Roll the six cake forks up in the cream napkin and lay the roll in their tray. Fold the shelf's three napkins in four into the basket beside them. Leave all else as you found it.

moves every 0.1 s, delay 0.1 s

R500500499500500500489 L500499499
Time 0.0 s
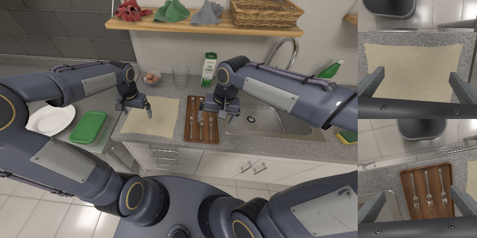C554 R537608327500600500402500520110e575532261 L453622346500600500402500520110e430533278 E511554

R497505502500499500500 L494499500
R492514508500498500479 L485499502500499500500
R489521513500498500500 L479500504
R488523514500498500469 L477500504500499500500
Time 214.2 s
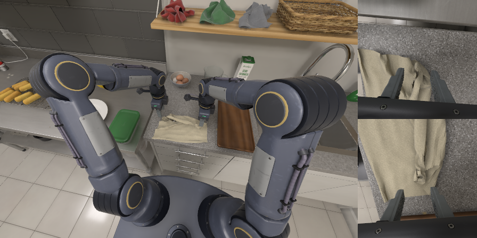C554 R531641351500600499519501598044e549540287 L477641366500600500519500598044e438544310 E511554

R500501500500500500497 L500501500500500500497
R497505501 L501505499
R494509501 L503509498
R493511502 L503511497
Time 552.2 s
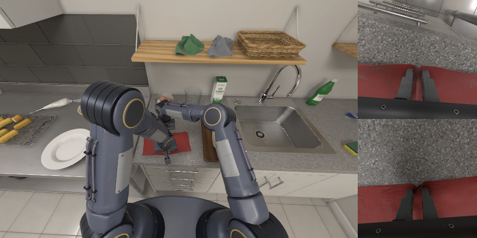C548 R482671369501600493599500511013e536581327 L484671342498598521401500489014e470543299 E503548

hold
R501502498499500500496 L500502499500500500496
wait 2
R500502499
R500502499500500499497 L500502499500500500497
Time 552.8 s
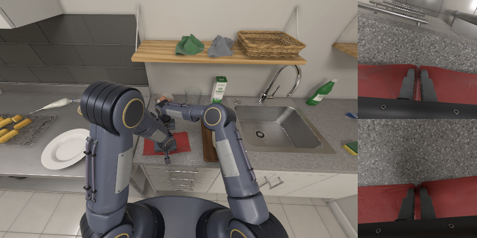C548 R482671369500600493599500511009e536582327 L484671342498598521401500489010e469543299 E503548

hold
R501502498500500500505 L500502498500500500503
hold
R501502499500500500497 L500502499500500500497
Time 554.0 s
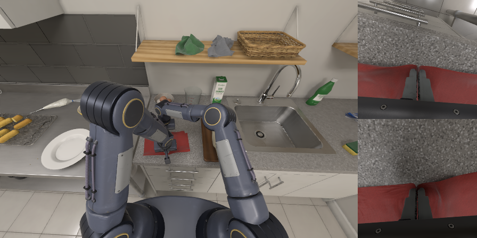C548 R482671369501600493599500511002e536581327 L484671342498598521401500489003e470543299 E503548

hold
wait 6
R500495499 L500494498
R500487499 L500487498
R500481499 L500483498
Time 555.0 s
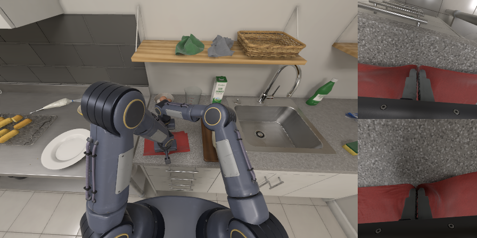C548 R482671369501600493599500511002e536581326 L484670342497598521401500489003e469543298 E503548

R500480498 L500481498
R500481499 L500481499
R500481499 L501482499
R500482499 L501482499
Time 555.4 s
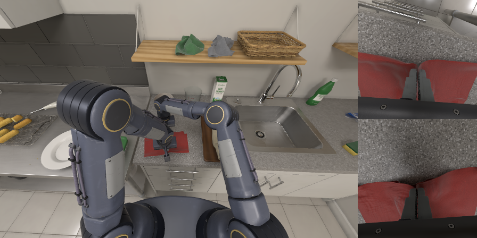C548 R482663369501600493599500511002e537577325 L484663341497598521401500489003e464539293 E503548

R501482499 L501483499
R501488499 L500489499
hold
R500500499
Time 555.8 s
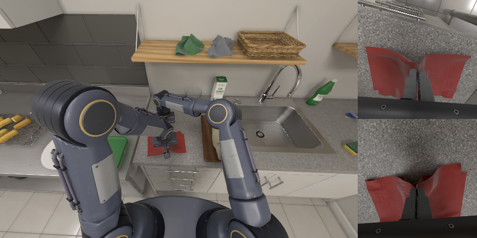C548 R482656369501600493599500511002e538574324 L484656342497598521401500489003e460537289 E503548

hold
hold
hold
R500506499 L500507499
R500513499 L500513499
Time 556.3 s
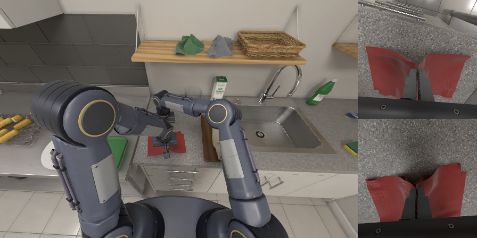C548 R482657369501600493599500511002e537574323 L484657341497598521401500489003e460537289 E503548

R501516499 L500516499
R501513500500500500500 L501514499
R501509499 L501510499
R501506499500500500517 L500507500
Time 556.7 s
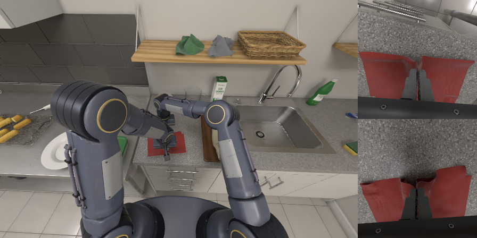C548 R482662369501600493599500511002e537577325 L484663341497598521401500489003e464539293 E503548

R500503499 L500503499
R499502499500500500535
R499500498
R500500497500500500540
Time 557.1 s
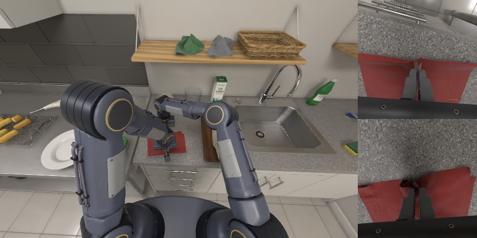C548 R482664369501600493599500511014e537578325 L484665342497598521401500489003e466540294 E503548

R500500498
R500501499
R500503499
R500506499
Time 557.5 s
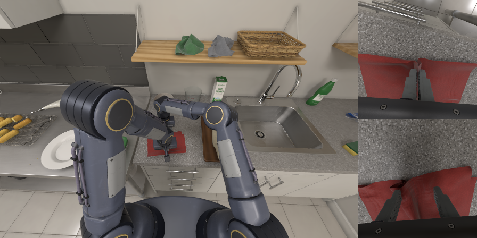C548 R481665369501600492599500511054e536578325 L484665342497598521401500489003e466540294 E503548

R500510499
R501512499
R501509498
hold
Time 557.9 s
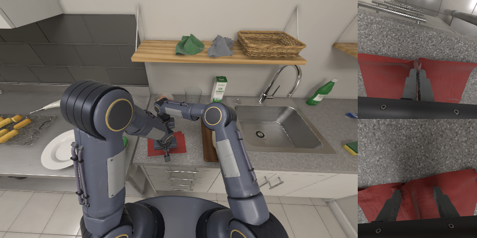C548 R481669369501600493599500511054e536580326 L484665342497598521401500489003e466540294 E503548

hold
hold
R500492499 L500500499500500500510
R500484499 L500500499500500500519
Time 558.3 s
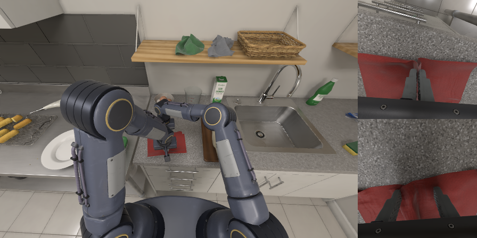C548 R481670368501600492599500511054e536581326 L484665342497598521401500489003e466540294 E503548

R500482499
R501485499500500500494 L501499499
R505486500 L501493499
R511487499 L500486499
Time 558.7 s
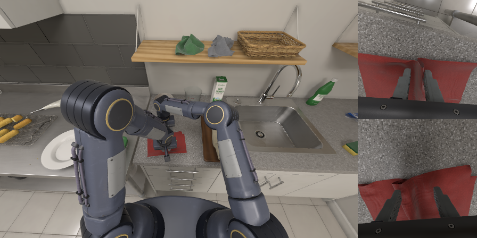C548 R482663369501600493599500511054e537578325 L484664342497598520401500489022e466540294 E503548

R517490498 L500483499
R522493497500500500494 L498484499500500500495
R526497496 L483490500
R528500495500500500494 L466496500500500500494
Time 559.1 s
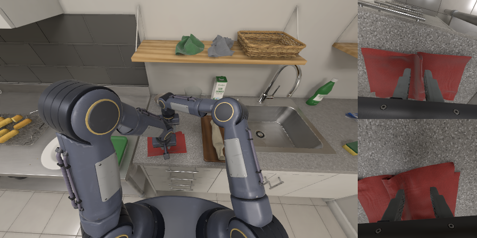C548 R489659368501600493599500511042e542573324 L483658342498598521401500489022e461537290 E503548

R527502493 L454499500500500500494
R523503492500500500494 L454501502
R517505489 L465506513496500499500
R511508486500500500494 L479511524492500499497
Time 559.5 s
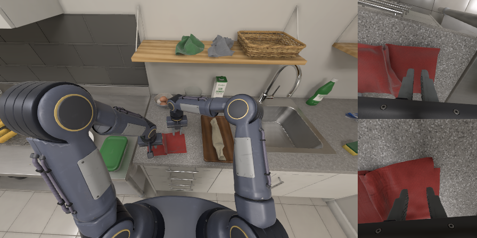C548 R500661366501600493599500511030e551569322 L464658343498598520401500489011e450536289 E503548

R506511486 L490516530491500499500
R503513487500500500494 L496519528492500499500
R501512491 L499517516495500500500
R500511496500500500494 L500514505
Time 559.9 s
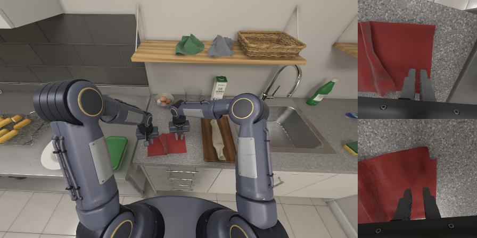C548 R502666360501600493599500511018e554568321 L460666355500600507401501489007e445544302 E503548

R501511498 L501511499
R500510499500500500496 L500509499
R500508499 L500507499
R501505499 L500505499
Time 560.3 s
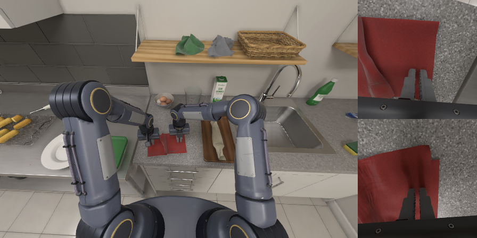C548 R502670360501600493599500511007e553570322 L460670355499600507401500489007e447548307 E503548

R503502499 L499502499
R505501500 L496500499
R509500500 L492500499
R513500500 L489500498
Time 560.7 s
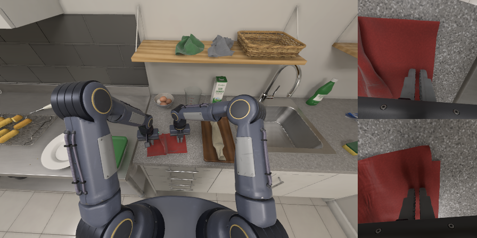C548 R503671360501600493599500511007e554570323 L459671355499600507401500489007e447548308 E503548

R516500500 L487500497
R517500500 L486500497
R516500501 L486500498
R514500501 L488500498
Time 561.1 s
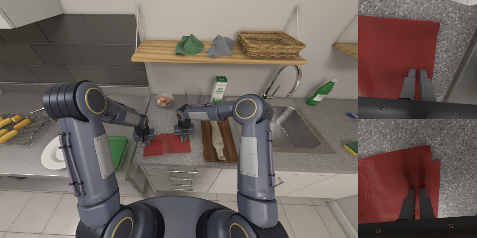C548 R510671360501600493599500511007e558569322 L454671355499600507401500489007e443548308 E503548

R511500500 L491500498
R508499499 L493499498
R504494499 L496495498
R502488499 L499488499
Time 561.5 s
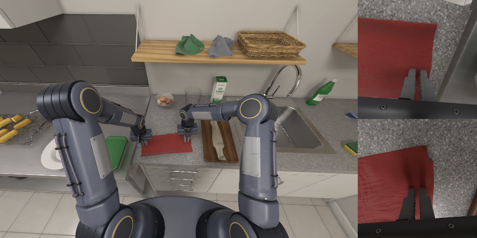C548 R513671361501600493599500511007e561569321 L450671354499600507401500489007e441548307 E503548

R500480499 L501480499
R500477499 L501477499
R499483499 L500484499
hold
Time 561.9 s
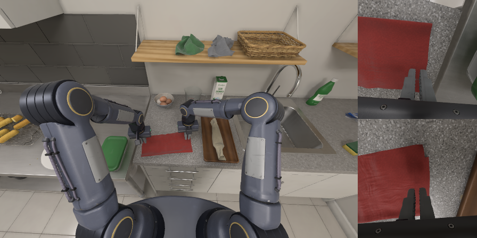C548 R514663361501600493599500511007e562565319 L450663354499600507401500489007e439544302 E503548

L501499500
R501500499
hold
hold
R480500504500500500511 L519499490501500500509
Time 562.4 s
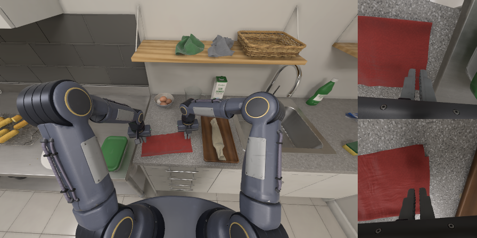C548 R514663361501600493599500511007e562565318 L450663354499600507401500489007e439544301 E503548

R461500508500500500521 L538499483503500500518
R455500509 L543499481503500500500
R459500509501500500532 L541500481503500500527
R464500507 L537500483503500501500
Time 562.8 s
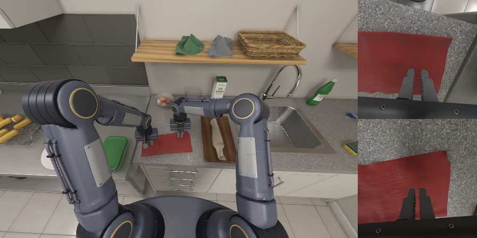C548 R501663364501600492599500511007e553569322 L462663349499600510401500489018e446542299 E503548

R468500506500500500532 L534500485503500501510
R475501505500500500500 L529500487503500500500
R481502504500500500514 L525501488503500500509
R487501502 L520501491503500500500
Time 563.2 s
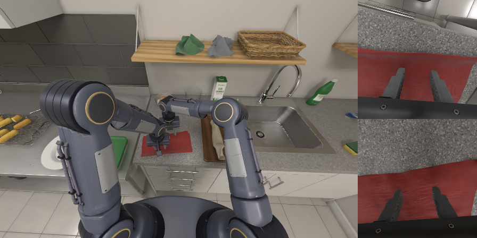C548 R487663367501600492599500511050e542575324 L476663343498599514401500489042e457540296 E503548

R492502501 L516501493503500500509
R497510500 L511501495503500500500
R500517499 L507502497503500500500
R501516499 L504509498
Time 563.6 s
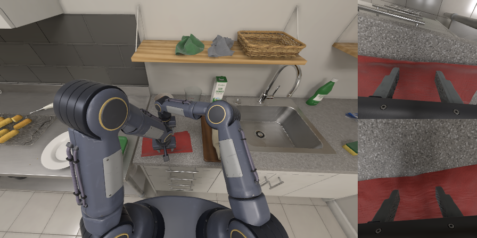C548 R483665368501600492599500511061e538578325 L483664340498598519401500489060e464539294 E503548

R500510499 L501516499501500500500
R500506499 L500515499
R500504499 L500509499
R500502499 L500505499
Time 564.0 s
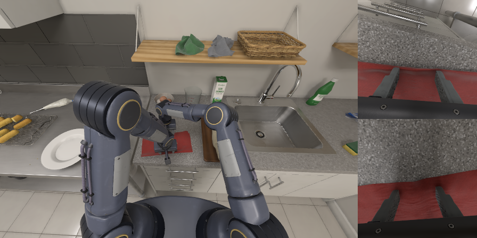C548 R483671368501600492599500511061e537580326 L484669340498598520401500489060e469542296 E503548

R501502499 L500504499
R501502499 L500503499
L500502499
hold
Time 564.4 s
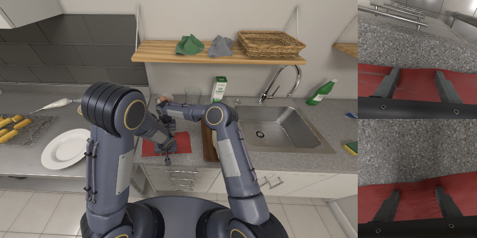C548 R483671368501600493599500511061e537580326 L484671340498598520401500489060e471543298 E503548

hold
R500502499500500500494 L500501499500500500494
hold
hold
hold
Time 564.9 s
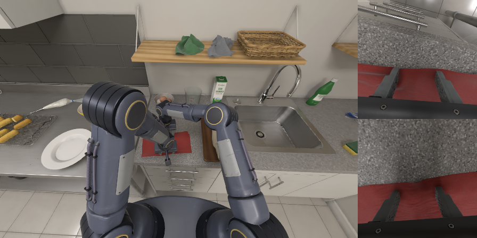C548 R483671368501600493599500511055e537580327 L484671340498598520401500489060e471543298 E503548

R501502499500500500497
L501501499500500500497
L501501499500500500490
hold
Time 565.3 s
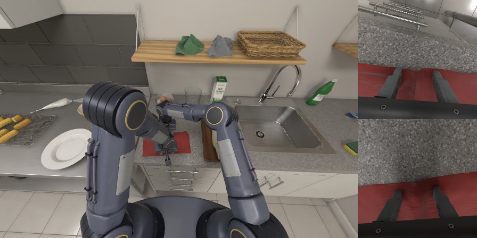C548 R483671368501600493599500511052e538580327 L484671340497598520401499489045e471543298 E503548

R500502498500500500494 L500501499500500499503
hold
hold
hold
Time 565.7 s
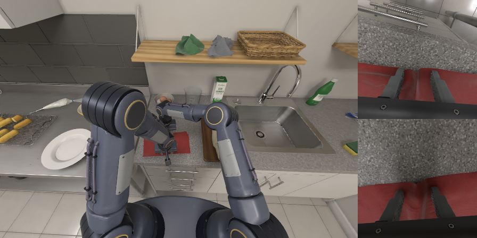C548 R483671368501600493599500511046e537580326 L484671340498598520401500489046e471543298 E503548

R501502498500500499494 L500501499500500500494
hold
hold
hold
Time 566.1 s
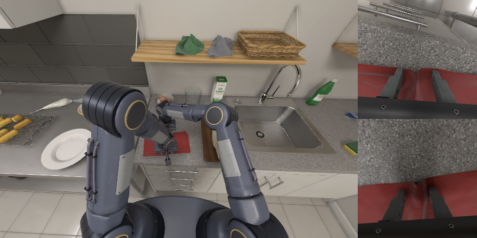C548 R483671368501600493599500511040e537580326 L484671340498598520401500489046e471543298 E503548

L500501499500500500497
hold
hold
R500502499499500500494 L500501499501500499494
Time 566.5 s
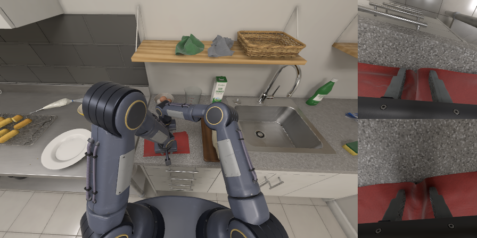C548 R483671368501600493599500511040e537580326 L484671340497598520401499489039e471543298 E503548

hold
R501502498 L501501499500500500500
hold
R501502499500499500497
